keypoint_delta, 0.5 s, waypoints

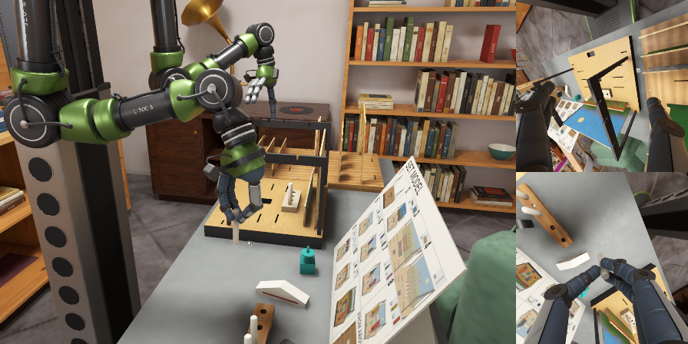R -40 356 663, -11 99 11, -76 -16 63, 0, tips 0 -10 146, 12 6 147, -12 8 147. L 15 280 1248, -12 83 -55, 51 53 68, 126, tips 0 75 146, 12 -74 147, -12 -75 147. Base. Camera 529, 0 38 93, 100 0 0

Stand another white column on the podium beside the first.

R442430686494498510500498503t500504499i500497499m500496499 L500500500t500500500i500500500m500500500 B500500500
